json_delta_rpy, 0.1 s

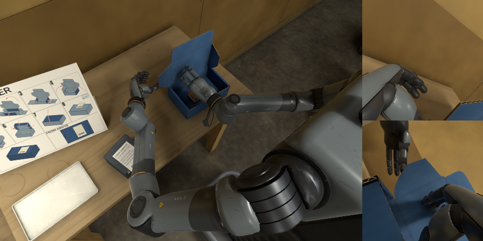R 556 -32 903, 81 -25 -53, 59 37 72, 93, tips 16 -6 124, 29 103 124, 6 104 125, -18 104 121. L 644 104 929, 16 -91 -37, -99 -17 -1, 51, tips 17 -13 124, 27 -80 125, 6 -81 124, -16 -81 121. Base. Camera 130 406 1694, 34 -33 -88, -62 -78 5

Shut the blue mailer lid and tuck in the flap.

{"right": {"rotation": {"roll": 0.1, "pitch": -0.1, "yaw": -0.1}, "grip": 1.00, "thumb": {"thumb_x": 0.4, "thumb_y": -0.9, "thumb_z": -0.5}}, "left": {"position": {"x": -7.0, "y": -3.9, "z": 0.0}, "rotation": {"roll": 0.1, "pitch": 0.2, "yaw": -1.2}, "grip": 0.54}}
